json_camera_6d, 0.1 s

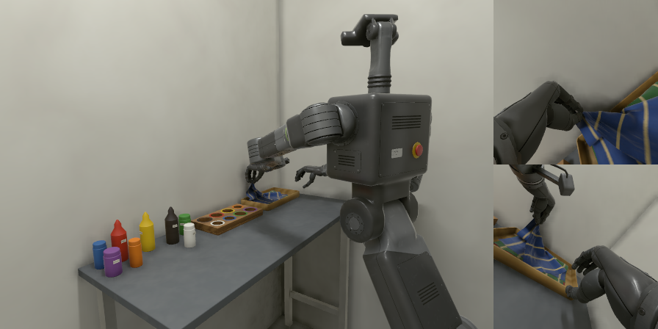R 286 96 1582, -45 75 48, -66 -64 39, 36, tips 15 21 125, 21 73 126, 4 73 126, -13 73 122, -28 75 109. L 34 84 1555, -28 83 49, 58 55 -60, 0, tips 14 -40 124, 22 -51 126, 4 -49 124, -12 -50 121, -27 -49 109. Base. Camera 448, -3 -99 -16
{"right": {"position": [0.286, 0.096, 1.582], "rotation": [-0.603, 0.137, -0.786, -0.658, -0.643, 0.393], "gripper": 0.036, "thumb": [0.015, 0.021, 0.125], "index": [0.021, 0.073, 0.126], "middle": [0.004, 0.073, 0.126], "ring": [-0.013, 0.073, 0.122], "little": [-0.028, 0.075, 0.109]}, "left": {"position": [0.034, 0.084, 1.555], "rotation": [0.761, -0.116, 0.638, 0.585, 0.549, -0.597], "gripper": 0.000, "thumb": [0.014, -0.040, 0.124], "index": [0.022, -0.051, 0.126], "middle": [0.004, -0.049, 0.124], "ring": [-0.012, -0.050, 0.121], "little": [-0.027, -0.049, 0.109]}, "base": [0.000, 0.000, 0.000]}

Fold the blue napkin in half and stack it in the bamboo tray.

{"right": {"position": [0.286, 0.096, 1.582], "rotation": [-0.603, 0.137, -0.786, -0.658, -0.643, 0.393], "gripper": 0.037, "thumb": [0.015, 0.021, 0.125], "index": [0.021, 0.073, 0.126], "middle": [0.004, 0.073, 0.125], "ring": [-0.013, 0.073, 0.122], "little": [-0.028, 0.075, 0.109]}, "left": {"position": [0.034, 0.088, 1.555], "rotation": [0.761, -0.116, 0.638, 0.584, 0.550, -0.597], "gripper": 0.000, "thumb": [0.017, -0.056, 0.117], "index": [0.020, -0.039, 0.121], "middle": [0.004, -0.046, 0.123], "ring": [-0.012, -0.050, 0.121], "little": [-0.027, -0.049, 0.109]}, "base": [0.000, 0.000, 0.000]}
